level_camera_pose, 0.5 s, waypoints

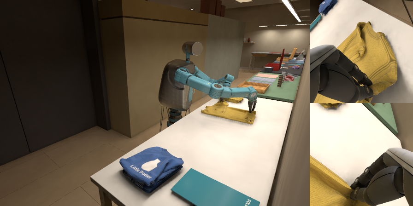R 799 580 1385, 3 100 3, 75 -4 66, 0, tips 15 40 125, 22 49 125, 5 47 126. L 616 555 1572, 1 100 1, 60 -2 80, 0, tips 15 -37 125, 22 -50 126, 3 -46 123. Base. Camera 1413, 0 34 94, 100 1 0
R700645596503600503575496566000t500500500i500500500m500500500 L654639643501600501560498580000t500500500i500500500m500500500 B500500500

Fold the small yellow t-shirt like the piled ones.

R697641592510599509573487567001t504535483i497478489m501489493 L647630634506599509560489580001t504464482i497524488m502506496
